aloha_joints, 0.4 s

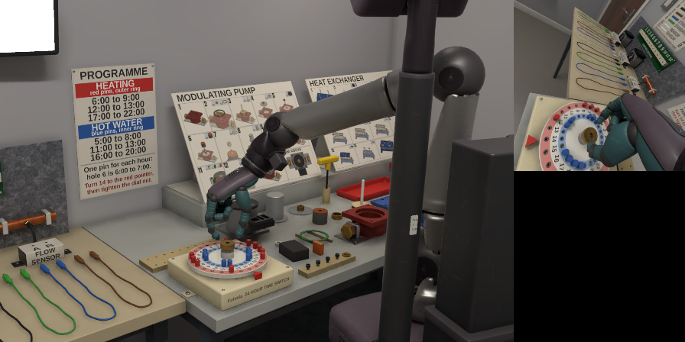R joints -42 -2 2 114 33 41 -56, 292 332 109, 0 0 -100, 18 98 0, 20, tips 15 22 124, 15 72 125, 7 43 74, -10 40 64, -22 40 58. Torso joints 534. Base. Camera -823 703 585, 89 -35 -28, -36 -93 1
[-0.733, -0.030, 0.028, 1.992, 0.575, 0.716, -0.974, 0.21, 0.015, 0.022, 0.124, 0.015, 0.072, 0.125, 0.007, 0.043, 0.074, -0.010, 0.040, 0.064, -0.022, 0.040, 0.058, 0.534, 0.000, 0.000, 0.000]

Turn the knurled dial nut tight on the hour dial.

[-0.733, -0.032, 0.029, 1.986, 0.570, 0.723, -0.968, 0.31, 0.015, 0.013, 0.125, 0.016, 0.082, 0.127, 0.006, 0.045, 0.086, -0.010, 0.040, 0.066, -0.021, 0.039, 0.059, 0.534, 0.000, 0.000, 0.000]
